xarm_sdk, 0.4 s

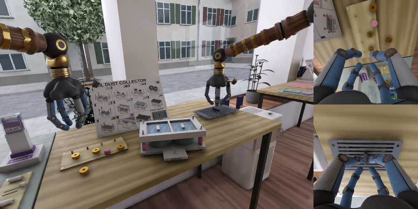R 600 -554 78, 0 0 -100, 75 66 0, 32, tips 0 -25 179, 25 0 178, 0 26 179, -25 0 179. L 639 242 148, 0 0 -100, -87 -49 0, 40, tips 0 30 179, 30 0 179, 0 -30 179, -30 0 179. Base. Camera 8 219 378, 83 -47 -31, -51 -86 -6
right.set_servo_cartesian([600.4, -553.9, 77.6, -179.9, -0.1, 131.2])
right.set_gripper_position(140)
right.move_thumb(0.0, -25.4, 178.8)
right.move_index(25.4, 0.2, 178.5)
right.move_middle(0.5, 26.3, 178.7)
right.move_ring(-25.4, -0.5, 178.6)
left.set_servo_cartesian([638.6, 241.5, 147.8, 179.8, -0.1, -60.8])
left.set_gripper_position(173)
left.move_thumb(0.0, 29.6, 178.8)
left.move_index(30.0, 0.2, 178.9)
left.move_middle(-0.2, -29.8, 179.1)
left.move_ring(-29.6, 0.1, 179.1)
base.move(0.0, 0.0, 0.0)

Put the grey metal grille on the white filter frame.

right.set_servo_cartesian([600.6, -553.7, 55.2, -179.9, -0.2, 130.6])
right.move_index(25.3, 0.2, 178.5)
right.move_middle(0.3, 26.5, 178.8)
right.move_ring(-25.3, -0.5, 178.7)
left.set_servo_cartesian([638.6, 241.4, 147.8, 179.7, -0.1, -60.8])
left.set_gripper_position(174)
left.move_thumb(0.0, 30.1, 178.8)
left.move_index(30.1, 0.2, 178.9)
left.move_middle(-0.2, -29.9, 179.0)
left.move_ring(-30.2, 0.1, 179.1)
base.move(0.1, 0.0, 0.0)
